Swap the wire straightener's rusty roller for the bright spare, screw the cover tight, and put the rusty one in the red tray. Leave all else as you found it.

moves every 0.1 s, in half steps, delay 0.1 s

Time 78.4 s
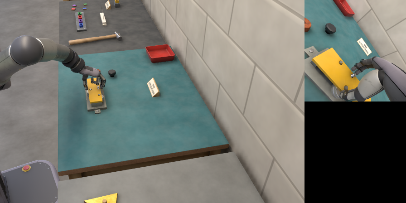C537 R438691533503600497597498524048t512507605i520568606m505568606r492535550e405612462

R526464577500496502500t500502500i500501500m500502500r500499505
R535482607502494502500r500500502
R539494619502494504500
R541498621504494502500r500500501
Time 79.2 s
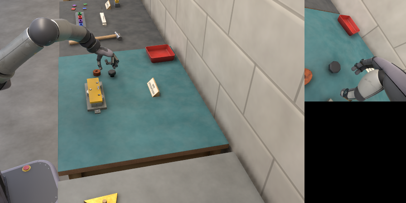C537 R451687568500600499596500529047t512510605i520569606m505569606r492534555e412612494

R515542546502498500500
R504534518
R500518504
hold
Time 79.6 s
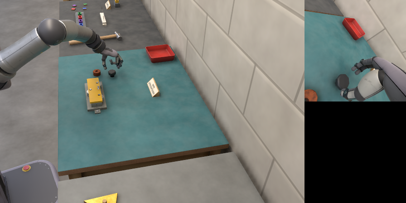C537 R453693574500600500595500530047t512510605i520569606m505569606r492534555e414615501

hold
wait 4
R498498498
hold
hold
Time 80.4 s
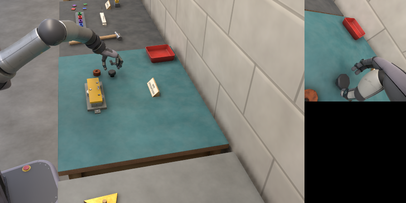C537 R453693574500600500595500530047t512510605i520569606m505569606r492534555e414615500

hold
hold
R496516504
R496532508
R496540508
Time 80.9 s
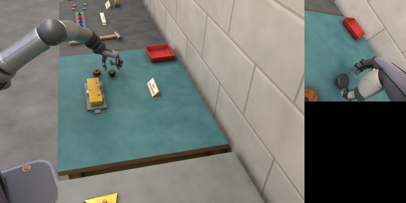C537 R453695574500600500595500530047t512510605i520569606m505569606r492534555e414616501

R498534506
R496520502
hold
hold
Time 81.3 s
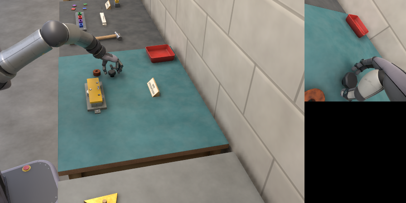C537 R453700575500600500595500530047t512510605i520569606m505569606r492534555e415618503

R498500500
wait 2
Rt500505500i500495500m500495500
hold
Rt500505500i500495500m500495500
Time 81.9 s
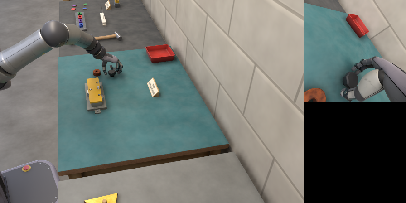C537 R452700575500600500595500530042t512512605i520566606m505567606r492534555e415618503

Rt500504500i500494500m500494500
Rt500504500i500494500m500494500
Rt500501500i500494500m500494500
Rt500505499i500498499m500498499
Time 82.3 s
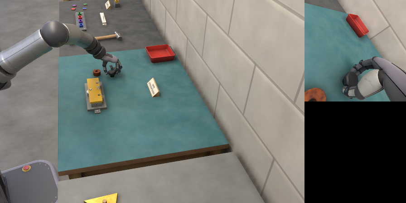C537 R452700575500600500595500530034t513514605i520561606m505561606r492534555e415618503

Rt501514497i499495498m500496498r500500498
Rt502523495i499492498m500493497
Rt502522495i499490498m500491497r500500497
R498496502t502522494i499488497m500489496
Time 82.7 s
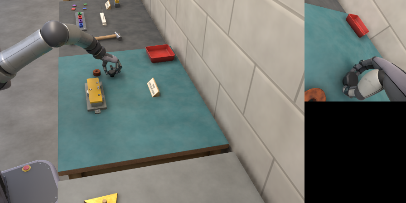C537 R452700575500600500595500530031t513517604i520560605m505561605r492534554e415618503

R498492502r500500498
R498480500r500500498
R498464500r500500498
R498444500500498500500
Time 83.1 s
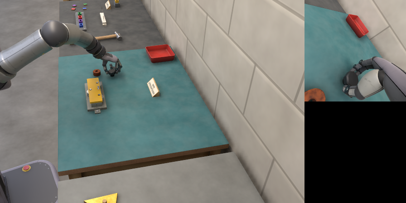C537 R453699575500600500595500530031t513517604i521560605m505561605r492534551e415617502

R498422498500494500500r500501498
R493416480500490500500
R485426448500484500500
R478450417500480500500r500501498
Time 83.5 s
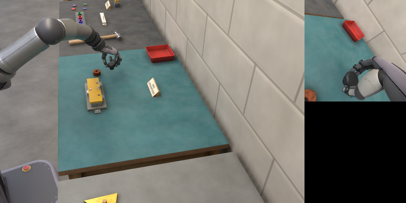C537 R452686573500600500594500534031t513517604i521560605m505561605r492535549e412612495

R473474395500478500500
R471488385500478500500e484508362
R469496383500478500500
R469498385500478500500
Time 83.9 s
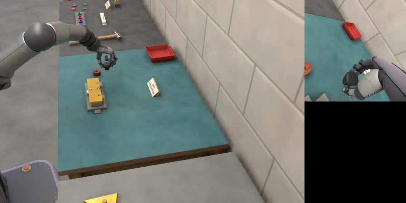C537 R448682555500600500589500546031t513517604i521560605m505561605r492536547e409612472

R467500387498478500500
R470508405498478502500
R478524433500480502500
R489528466500484502500
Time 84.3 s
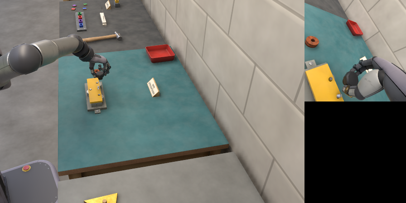C537 R443682536500600500582500557031t513517604i521560605m505561605r492536547e404620451

R494520486
R498508498498496500500
hold
hold
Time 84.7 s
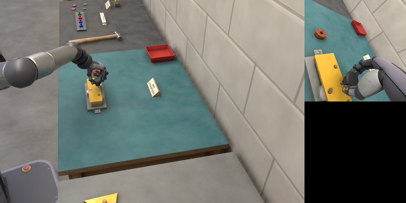C537 R442686533500600500579500561031t513517604i521560605m505561605r492536547e403623448

hold
hold
hold
hold
R500500502
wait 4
R498502500
R500506500
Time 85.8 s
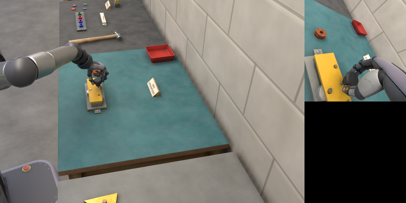C537 R443686533500600500579500561031t513517604i521560605m505561605r492536547e403623449

R500510500
R500512500
R498512502
R498512502
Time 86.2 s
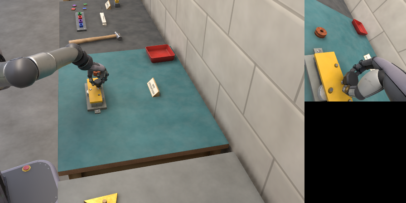C537 R443688533500600500579500561031t513517604i521560605m505561605r492536547e404624449

R498510502
hold
hold
hold
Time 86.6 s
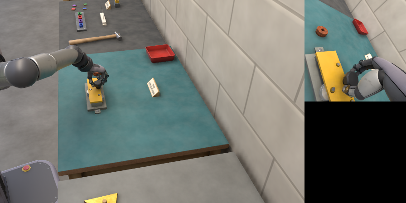C537 R442689533500600500579500561031t513517604i521560605m505560605r492536547e404624449

R500504502500516500500
R500504502500536500500
R500504502500562500500
R500504502500586500500
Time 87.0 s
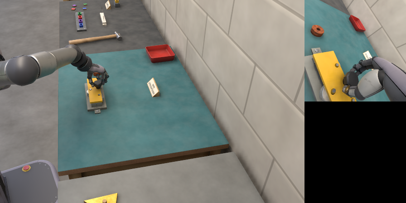C537 R442689533500600500588500547031t512517604i521560605m505560605r492536547e405621452

R500504502500610500500e526450595
R500504502498628500500
R500504502498640500500
R500504502498644498500
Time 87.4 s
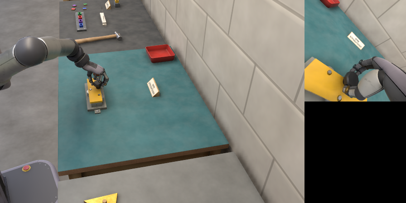C537 R443689533499600500598501479031t512516604i521559605m505560605r492536547e409612470

R498504502498646498500
R498504502498646498500
R498504502498646500500
R498504502500646500500t505522494m500490497r500501500
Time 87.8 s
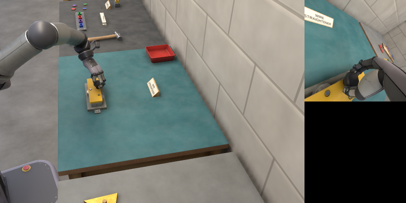C537 R443689533500600500548500412031t511516604i521559605m505560605r492536547e413612489

R498502502500646500500
R498502504500646500500
R498504504498644500500
R498504504498644500500
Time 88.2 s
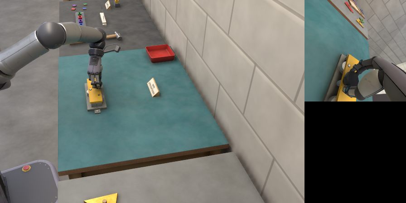C537 R443689533500600500465501406031t513517604i521560605m505561605r492536547e416618497

R500504504500646500500
R500504504500646500500
R500504504500646502500e514528436
R500504502500646502500i497487497e515542400
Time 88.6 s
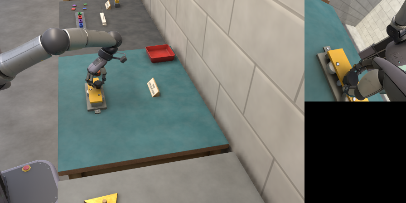C537 R442689533501600500406501465031t514517604i521560605m505561605r492536547e419622492

R500504502502646502500e509554372
R500504502502646500500e498554362
R500504502500646500500
R500502502500640502500t500521494
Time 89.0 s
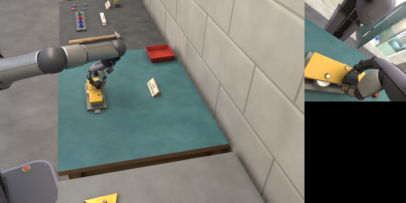C537 R442689533501600500412501548031t515517604i520560605m505560605r492536547e418629470

R500502502502600502500
hold
hold
hold
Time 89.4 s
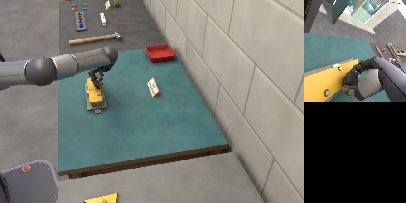C537 R442689533500600500440500580031t513517604i520560605m505560605r492536547e414629460

R502502504500502500500
hold
R502502502500500500500t500511498i499494499m500495499
R500498502500498500500t499500500i500499500m500500501
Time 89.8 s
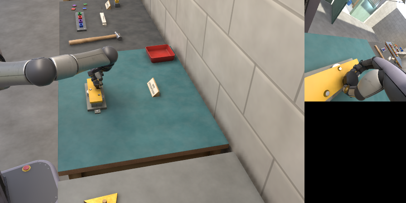C537 R442689533500600500441500581031t514516604i520560605m505560605r492536547e414629460

R500496502500488500500t500499500i500501500m500501500
R502496502500472500500t500498500i500503500m500503500
R502498502500442500500t500497500i500504500m500504500
R500498502500406500500t499494500i500506500m500506500r500499502
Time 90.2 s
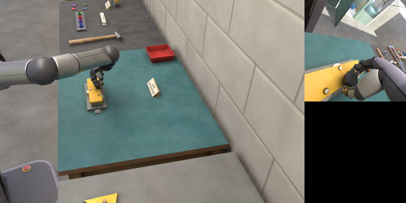C537 R443689533500600500429500571038t514514604i520564605m505564605r492536547e416630463

R498498502500378500500t499496500i500506500r500499504
R496498504500362500500i500503500r500499504
R496498504500356500500r500499505
R496498502500356500500r500499504
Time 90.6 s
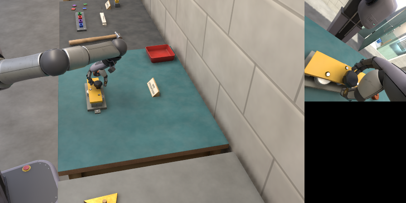C537 R443689533501600500400501502046t513510604i520569605m505568605r492535552e421630480

R498498500500356500500r500499504
R498498502500356500500e490466568
R498498502498356500500e474440561
R498496502498356500500e463422549
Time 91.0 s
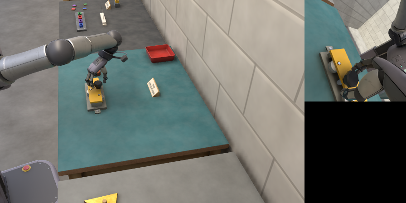C537 R443689533500600501434501425046t513510604i520569605m505568605r492534556e420626492

R496496500498356500500
R498498498498356500500
R498500498500356500500
R498498500500356502500
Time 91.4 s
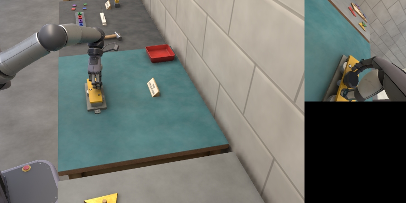C537 R443689533500600500514500401046t513510604i520569605m505568605r492534556e415616492

R498498502500356500500
R496498502500356500500
R496498502500356500500
R496498502500356500500
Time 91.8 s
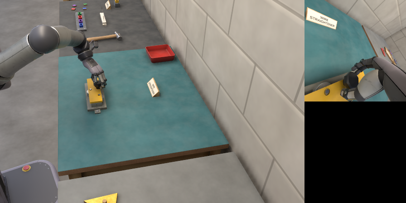C537 R443689533499600501584501446046t513510604i520569605m505568605r492534556e412613478

R498498502500354500500
R498498502500354498500
R498498502500360498500e469576373
R498498502500368498500
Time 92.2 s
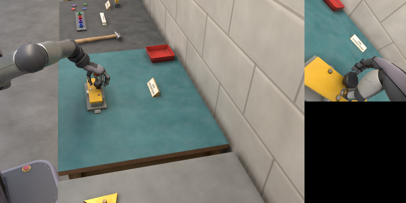C537 R443689533499600500596501528046t513510604i520569605m505568605r492534556e407621455

R498498502500384498500
R500498502502422496500
R500498502502460498500
hold
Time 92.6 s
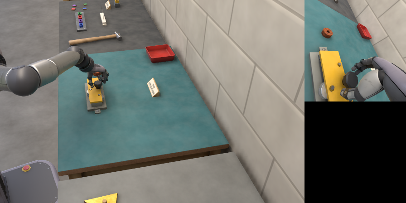C537 R443689533500600501569500573046t513510604i520569605m505568605r492534556e404630446

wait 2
Rt500501500i500499500m500499500
Rt500506500i500495500m500495500
R500500502498504500500
R500498502498506500500i500495500m500495500
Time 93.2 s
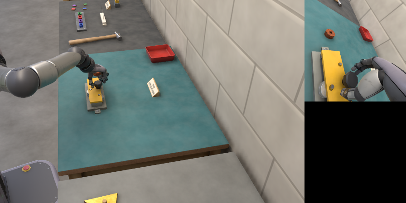C537 R443689533500600500568500574040t513513604i520566605m505565605r492534556e404630446

R498498502500512500500t500499500i500495500m500495500
R498498502500526500500i500495500m500495500
R498500502500544500500i500495500m500495500
R498500502498576500500t500501500i500499500m500499500
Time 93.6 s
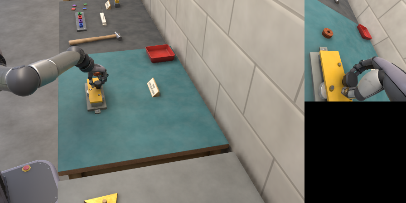C537 R443689533499600500575500566035t513513604i520561606m505561606r492534556e405628447

R498500500498606500500t500510499i499496499m500496498r500500499e524444571
R498500500500630498500t501518497i499492498m500492497r500500497
R500498500500640498500t501521495i498489497m499489496
R500498500500642496500t501517497i499491498m499490497
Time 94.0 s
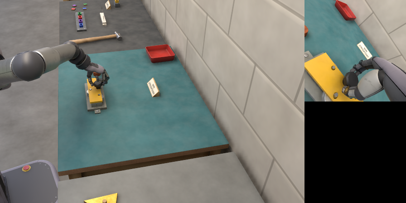C537 R443689533499600500599501510032t513516604i520560605m506561605r492534554e409617463

R500498500500644498500t501518496i499490498m500489497r500500498
R498498500500644498500t501520495m500489496r500500498
R496498502500644498500r500500498
R496498502498642498500t502520495r500500498
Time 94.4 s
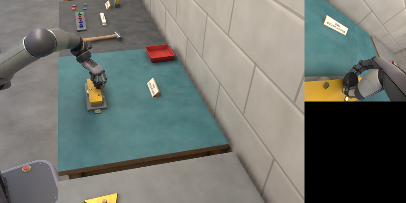C537 R443689533499600501573501431031t512516604i521558605m505560605r492534551e413613484

R496498502498642500500
R496498502500642500500i498491497r500501498
R496498504500642500500
R496498504500642500500
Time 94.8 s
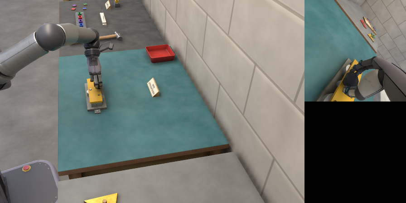C537 R443689533500600500496500400031t512517604i520559605m505561605r492535549e416618494

R496498504500642500500i498489497r500501498
R498498504500644500500
R498498504500644500500
R498498504500644500500
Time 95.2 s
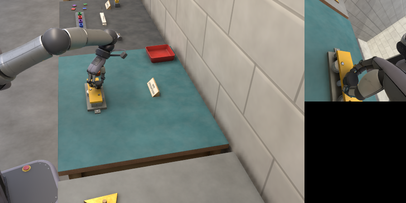C537 R443689533500600500422500437031t513517604i520560605m505561605r492536547e419623493

R498498504500644500500e508526412
R500498504500644500500e505542382
R500498504500644500500e496550366
R500498504502644498500
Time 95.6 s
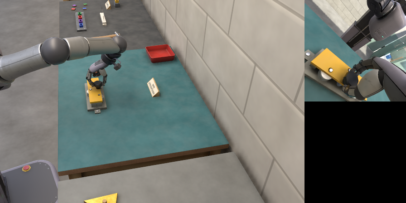C537 R442689533500600499401500517031t514517604i520560605m505561605r492536547e420628476

R500498504502640498500
R502498504502602498500
R502498504504556500500t499518495
hold
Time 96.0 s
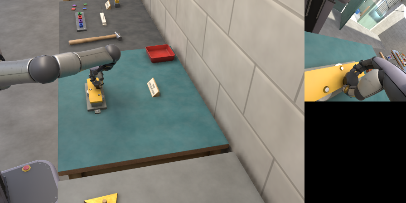C537 R442689533500600499437500578031t514517604i520560605m505561605r492536547e415629461

hold
hold
R500500502500500500500
hold
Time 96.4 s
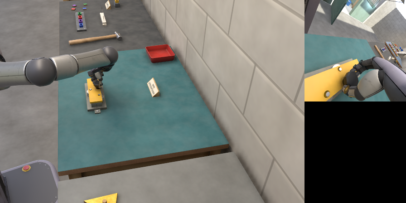C537 R442689533499600500441499581031t514516604i520559605m505560605r492536547e414630460

hold
hold
R500500502500500500500
hold
hold
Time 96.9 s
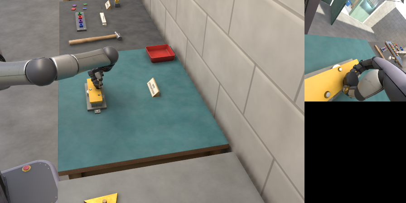C537 R442689533497600499442499581031t513516604i520559605m505560605r492536547e414630460

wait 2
R500498502502498496500t499510499i499495499m500495499
R502498502502494494500t501500500i500499500m500499500
R502498502502480494500t500499500i500502500m500501500
R502498502502460496500t500498500i500503500m500503500
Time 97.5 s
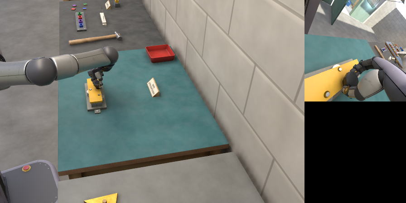C537 R442689533499600500439500579034t514514604i520561605m505561606r492536547e415629461

R500498500500422498500t499497500i500503500m500504500
R500498500500388500500t499494500i500506500m500507500r500499502
R498498502500366500500t499496500i500506500m500505500r500499504
R498500504500358500500r500498506
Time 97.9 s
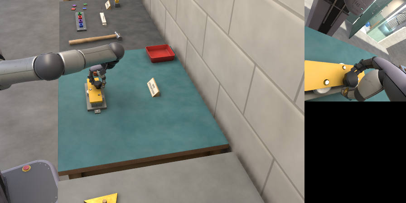C537 R443689533500600500406500534045t513510604i520567605m505568606r492535549e420630473

R496498502500356500500i500502500r500499505
R496498502500356500500r500500504
R496498502500356502500t500501500r500500503
R498498502500356500500e482452566
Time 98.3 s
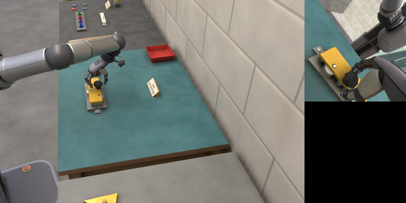C537 R443689533500600501413501451047t513509604i520569605m505569606r492534555e422630488

R498498502498356500500e469428555
R498496500498356500500e459416541
R498496498498356500500
R498498498500354500500
